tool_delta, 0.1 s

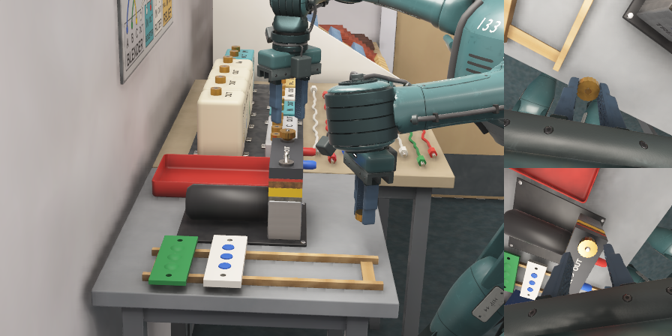R 73 433 1467, 0 100 0, 83 0 56, 42. L 200 556 1298, 0 100 0, -24 0 97, 27. Base. Camera 626, 1 35 94, 100 -1 0

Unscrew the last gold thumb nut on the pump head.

R500500499500500500500 L498499523500500506473 B500500500
